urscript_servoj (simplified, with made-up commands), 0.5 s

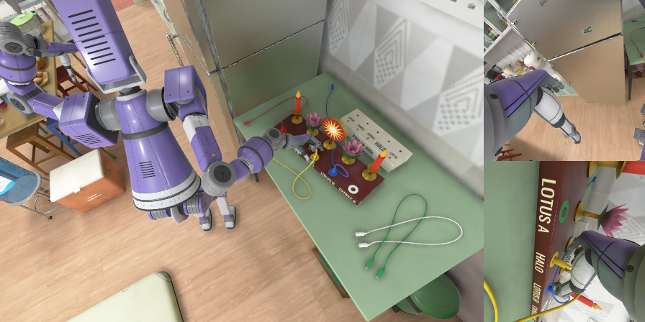R joints -49 10 57 123 -7 -50 10, -65 -647 59, -62 -64 -45, 76 -63 -16, 44, tips 15 7 120, 15 87 121, 6 44 74, -10 40 66. L joints 127 67 -22 130 124 -111 42, 267 217 429, 0 0 -100, -82 57 0, 96, tips 15 12 123, 21 -106 124, 4 -106 125, -13 -107 122. Torso joints 394. Base. Camera -556 -434 924, 51 11 -85, -8 -98 -17
right: servoj([-0.8486, 0.1763, 1.0029, 2.1436, -0.1228, -0.8700, 0.1768])
right: rq_move(139)
right: set_thumb([0.015, 0.007, 0.120])
right: set_index([0.015, 0.087, 0.121])
right: set_middle([0.006, 0.044, 0.074])
right: set_ring([-0.010, 0.040, 0.066])
left: servoj([2.2208, 1.1639, -0.3904, 2.2644, 2.1608, -1.9397, 0.7372])
left: rq_move(0)
left: set_thumb([0.015, 0.012, 0.123])
left: set_index([0.021, -0.106, 0.124])
left: set_middle([0.004, -0.106, 0.125])
left: set_ring([-0.013, -0.107, 0.122])
set_torso([0.394])
set_base([0.000, 0.000, 0.0000])

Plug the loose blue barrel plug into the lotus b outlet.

right: servoj([-0.9952, 0.2139, 1.1872, 2.1923, 0.3920, -0.9002, 0.2395])
right: rq_move(138)
right: set_ring([-0.010, 0.040, 0.067])
left: servoj([2.2190, 1.1649, -0.3899, 2.2654, 2.1606, -1.9386, 0.7366])
set_base([0.000, 0.000, 0.0001])
